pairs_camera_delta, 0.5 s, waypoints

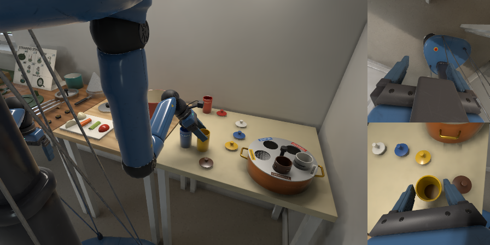R 87 49 935, 64 65 41, -1 53 -85, 69. L -590 137 837, -1 85 53, 100 3 -4, 94. Base. Camera 627, 1 -85 -53

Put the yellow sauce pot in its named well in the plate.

R: position x=+0 y=+2 z=+1 rotation rx=+0.1 ry=+0.0 rz=+0.0 grip=-22 | base forward=+0 left=+0 turn_left=+0.0
